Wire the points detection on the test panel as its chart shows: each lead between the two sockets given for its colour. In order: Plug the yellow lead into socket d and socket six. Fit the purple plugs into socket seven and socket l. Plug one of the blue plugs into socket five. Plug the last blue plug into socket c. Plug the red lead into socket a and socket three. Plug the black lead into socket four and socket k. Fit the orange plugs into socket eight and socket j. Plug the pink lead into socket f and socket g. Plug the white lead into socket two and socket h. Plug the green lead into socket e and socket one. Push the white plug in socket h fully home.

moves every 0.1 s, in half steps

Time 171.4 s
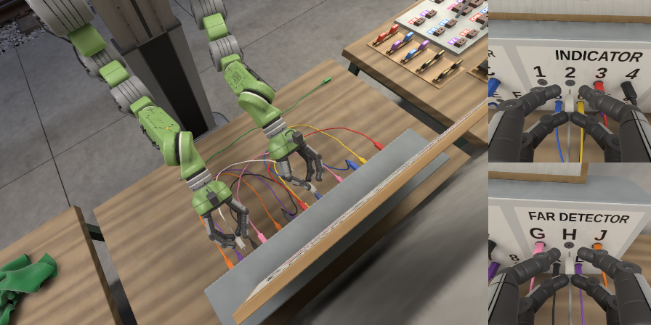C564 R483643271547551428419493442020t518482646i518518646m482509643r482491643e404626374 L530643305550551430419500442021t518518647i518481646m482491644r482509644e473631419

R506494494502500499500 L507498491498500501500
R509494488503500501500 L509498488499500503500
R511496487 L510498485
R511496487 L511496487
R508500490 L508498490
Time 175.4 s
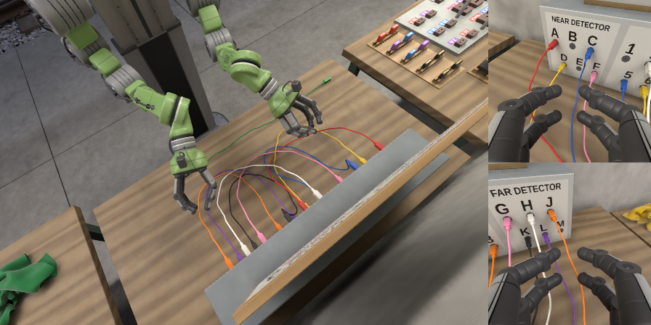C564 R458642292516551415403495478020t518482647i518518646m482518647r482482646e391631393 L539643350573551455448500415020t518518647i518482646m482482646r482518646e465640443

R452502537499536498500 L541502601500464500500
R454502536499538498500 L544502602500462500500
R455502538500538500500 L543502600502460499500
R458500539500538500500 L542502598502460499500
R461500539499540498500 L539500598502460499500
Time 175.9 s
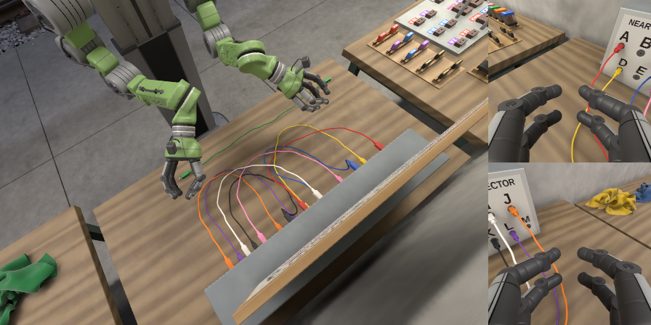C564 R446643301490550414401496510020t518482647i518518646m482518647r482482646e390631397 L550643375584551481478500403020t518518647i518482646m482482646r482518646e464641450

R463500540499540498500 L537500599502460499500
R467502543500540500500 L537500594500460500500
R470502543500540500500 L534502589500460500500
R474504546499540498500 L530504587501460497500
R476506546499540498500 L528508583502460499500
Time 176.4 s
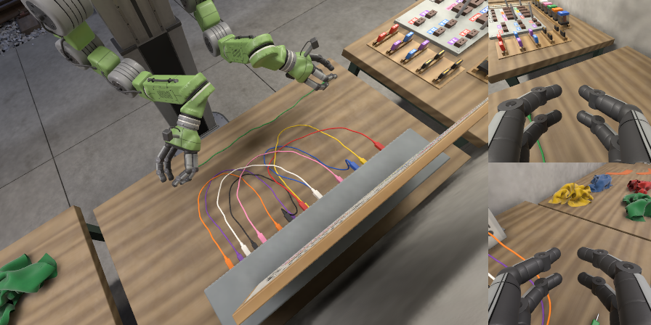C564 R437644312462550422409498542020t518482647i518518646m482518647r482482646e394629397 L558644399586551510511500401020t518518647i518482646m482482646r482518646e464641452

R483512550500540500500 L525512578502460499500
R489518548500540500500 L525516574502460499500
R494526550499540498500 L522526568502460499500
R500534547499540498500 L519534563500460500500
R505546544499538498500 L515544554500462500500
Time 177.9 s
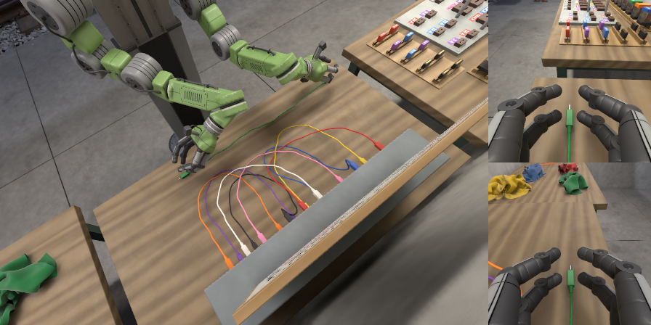C564 R437660330429550450442500581020t518482647i518518646m482518647r482482646e410622392 L567660423570551550558500419020t518518647i518482646m482482646r482518646e472642448

R498498501
hold
hold
L496498500
L496498500
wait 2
R498504501 L497504499e501514497
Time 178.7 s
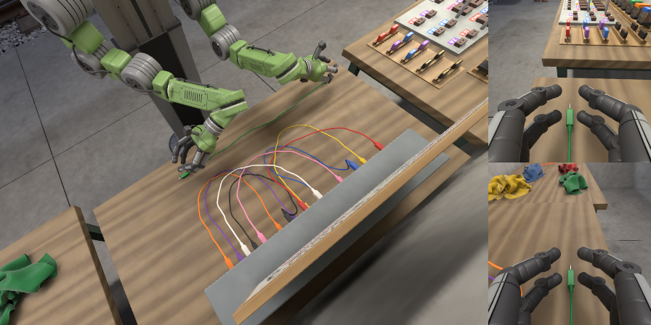C564 R437660330429550450442500581020t518482647i518518646m482518647r482482646e410622392 L566660423570551550558500419020t518518647i518482646m482482646r482518646e471642448

R496512500 L497510499e501514497
R496524500e498512501 L497522499501500497500
R496532500499500498500e500506500 L496530498
R496540500e500512500 L495540499e498506501
R496538500e500508500 L495538499e498506501
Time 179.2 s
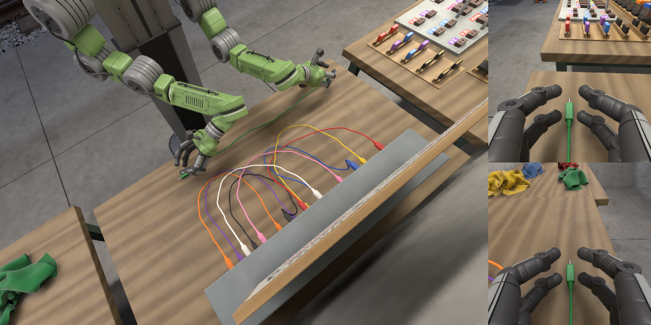C564 R436667330429550450442500581020t518482647i518518646m482518647r482482646e410625392 L566666422571550551558500419020t518518647i518482646m482482646r482518646e471645448

R498528501e502518499 L497530499e498502501
R498520501 L498518501
hold
L498500501
hold
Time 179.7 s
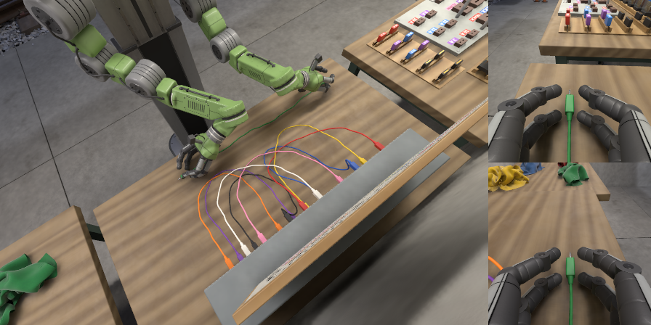C564 R436671330430550450442500581020t518482647i518518646m482518647r482482646e410627392 L566671422571550550558500419020t518518647i518482646m482482646r482518646e471646448

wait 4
R497498502
hold
hold
hold
Lm500517494r500483494
Lm500518492r500482492
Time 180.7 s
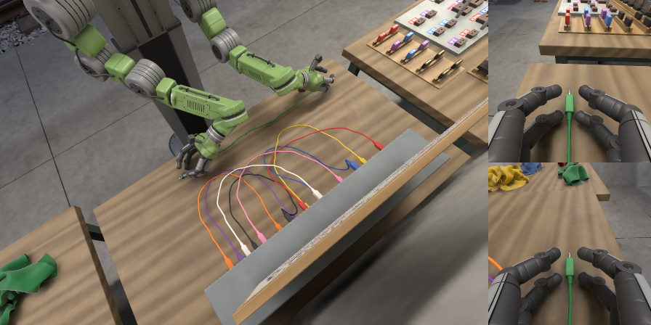C564 R436671330430550450442500581020t518482647i518518646m482518647r482482646e410627392 L566671422571550550558500419020t518518647i518482646m482489644r482511644e471646448

Lm500518492r500482492
Lm500517491r500483491
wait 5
Rm500484495r500516495
Rm500482492r500518492
Rm500482492r500518492
Rm500483491r500517491
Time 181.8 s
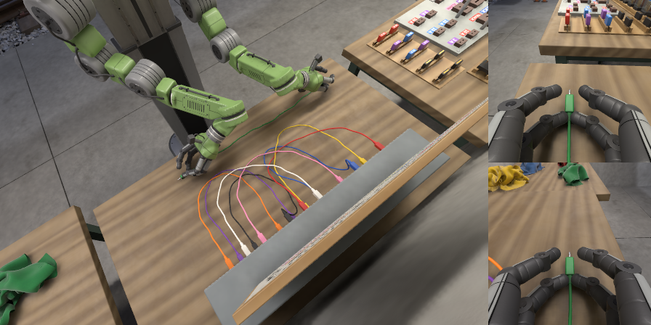C564 R436671330430550450442500581020t518482647i518518646m482509644r482491643e410627392 L566671422571550550558500419020t518518647i518482646m482491643r482509643e471646448

Rm500483491r500517491
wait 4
R498486501 L498484501
R498468501500498500500 L498466501
R498438501500496500500 L496438500500504500500
R498416501500492500500 L496418500502510499500
R498414501500484500500 L495414499503520498500
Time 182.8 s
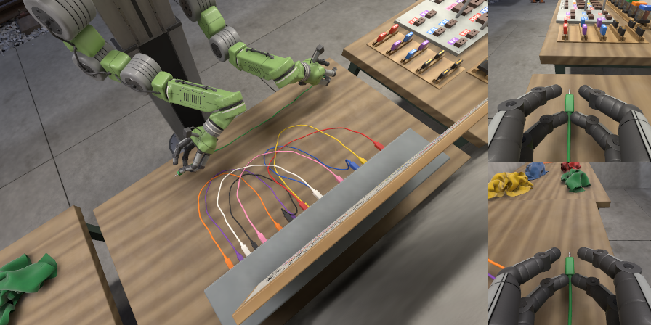C564 R436660330431551448439500580020t518482647i518518646m482509644r482491643e408621393 L566660422572549548555500417020t518518647i518482646m482491643r482509643e470643449

R502428499500476500500 L496426493504530500500
R515444486498472501500 L500444477506536499500
R531456470498470501500 L510456457506538499500
R545466455498470501500 L518466436506538499500
R556470446500470500500 L523468421505538497500
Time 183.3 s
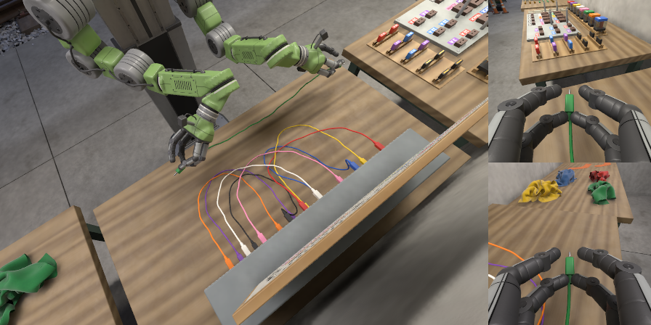C564 R442646324446550433422500563020t518482647i518518646m482509644r482491643e405621395 L568646413584547527528504404020t518518647i518482646m482491643r482509643e468642451

R561474446500468500500 L519474417505538497500
R561476450500468500500 L513478420504538500500
R557482459499468498500 L505482425504538500500
R556486465499468498500 L499484427503538498500
R554490470499468498500 L491488429503540498500
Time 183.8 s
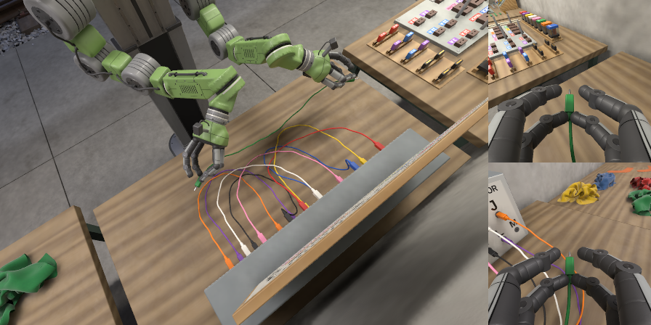C564 R459641312465550421408500540020t518482647i518518646m482509644r482491643e410622392 L571641392589546500496509400020t518518647i518482646m482491643r482509643e470641447

R555492475499468498500 L486490429506540499500
R554494482499468498500 L481494432506538499500
R556496485499468498500 L478496432504538500500
R556498488499468498500 L475498434503538498500
R555500491500468500500 L470498434503540498500
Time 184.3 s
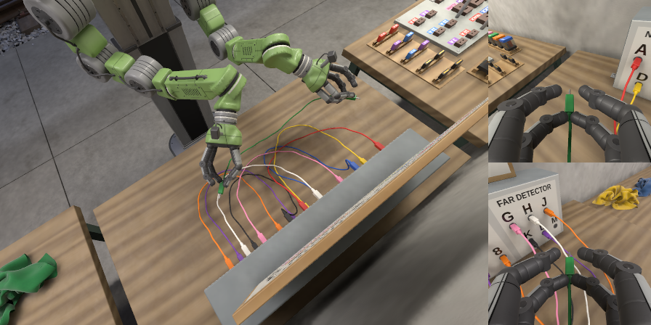C564 R474639306488550414401500514020t518482647i518518646m482509644r482491643e412624391 L567639373585545473463514408020t518518647i518482646m482491643r482509643e470640446

R557500494500468500500 L468500433504540500500
R560500495500468500500 L466498430504538500500
R560500495501468497500 L466500427506538499500
R562502496501468497500 L467502424506540499500
R563502497502468499500 L468502419504540500500
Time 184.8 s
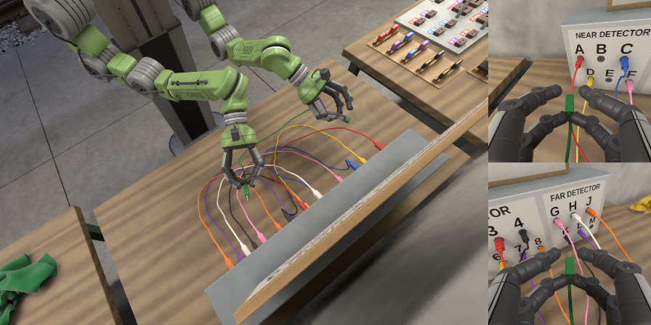C564 R491639305512550414401500487020t518482647i518518646m482509644r482491643e414624390 L559640354572547449435519426020t518518647i518482646m482491643r482509643e472639444

R560506499500468500500 L474508416504536500500
R547508500499474498500 L492524416504528500500
R531514501499484498500 L509546425503520501500
R514510501502492499500 L513566451500512500500
L509576476
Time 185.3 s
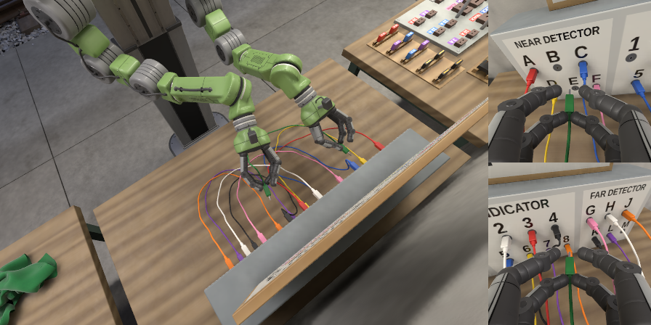C564 R502642304527550418405500469020t518482647i518518646m482509644r482491643e416625388 L558648334559548436421521443020t518518647i518482646m482491643r482509643e477638435

R497500502500498500500 L510570482
R497498502 L516554476
L517532474
L514516480
L506502490
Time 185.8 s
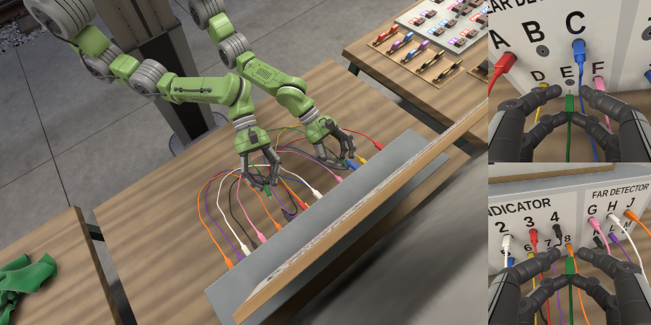C564 R502642305528550418405500468020t518482647i518518646m482509644r482491643e416625388 L562661328559548435420521443020t518518647i518482646m482491643r482509643e480639432

hold
hold
hold
L498498501
L500500500
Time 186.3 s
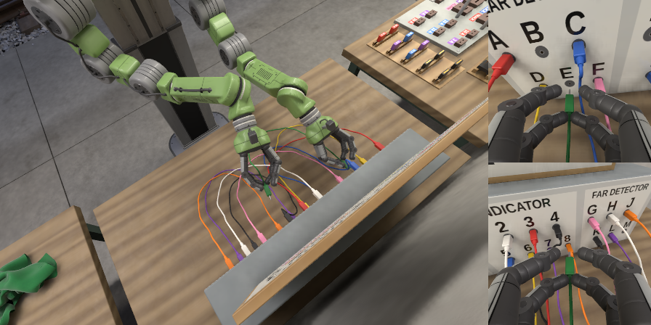C564 R502642305528550418405500468020t518482647i518518646m482509644r482491643e416625388 L562660328559548435420521443020t518518647i518482646m482491643r482509643e480639431

hold
hold
L498498501
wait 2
L501498497
L505496492501500502500
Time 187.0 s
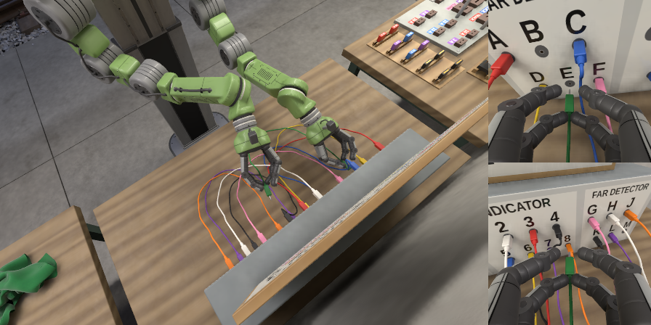C564 R502642305528550418405500468020t518482647i518518646m482509644r482491643e416625388 L562661327559548435420521443020t518518647i518482646m482491643r482509643e480639431

L508496486
L509496483503500501500
L508498486
L506496490
hold
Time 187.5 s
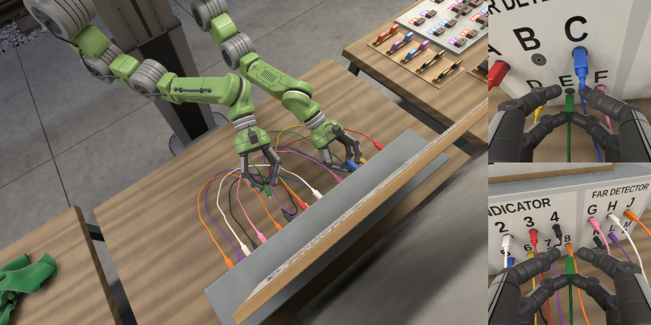C564 R502642305528550418405500468020t518482647i518518646m482509644r482491643e416625388 L565660324558550436420521444019t518518647i518482646m482491643r482509643e483636427

hold
L501500497
hold
L502500496
L507500489
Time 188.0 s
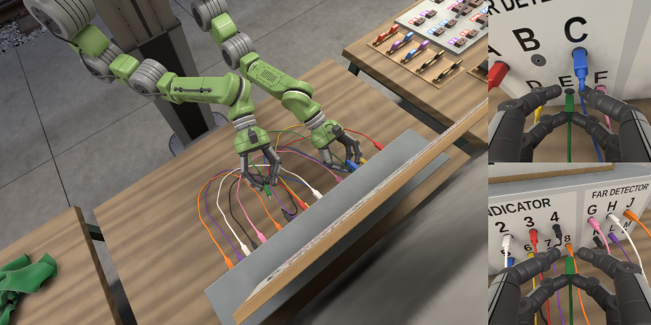C564 R502642305528550418405500468020t518482647i518518646m482509644r482491643e416625388 L565660324558550436420521444019t518518647i518482646m482491643r482509643e483636427

L513500483
L516500479
L516500476
L517500474
L515500477
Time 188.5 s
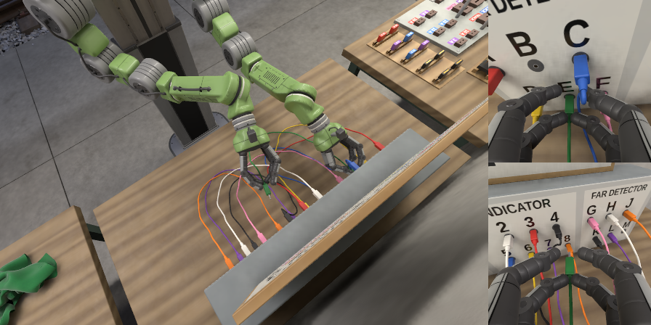C564 R502641305528550418405500468020t518482647i518518646m482509644r482491643e416625388 L566661322558551437420521443020t518518647i518482646m482491642r482509642e486634423

L516500479497500499500
L514500480
L505498492
L498498504
L496498505
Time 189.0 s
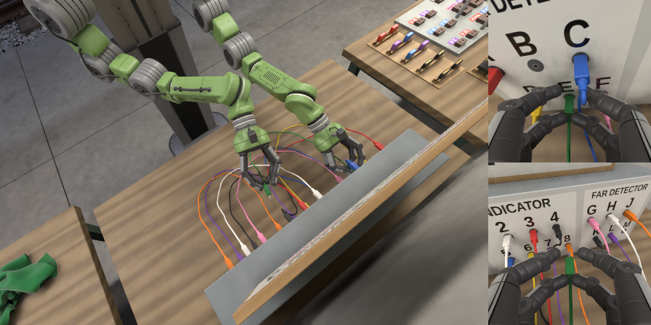C564 R502642305528550418405500468020t518482647i518518646m482509644r482491643e416625388 L566661322558551436420520443020t518518647i518482646m482490642r482509642e485634424

hold
hold
hold
hold
Lm500492504r500509504
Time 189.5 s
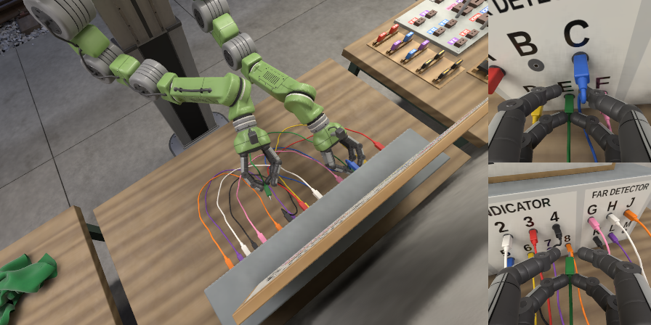C564 R502642305528550418405500468020t518482647i518518646m482509644r482491643e416625388 L566661322558550436420520443020t518518647i518482646m482491643r482509643e485635425

L497498502m500489504r500512504
L493496511m500487505r500514505
R498498501 L484492524m500492502r500508502
R503496505500498500500 L475484547498498501500m500499500r500502500
R510494513500496500500 L468474568498496501500t500499499m500502499r500498499
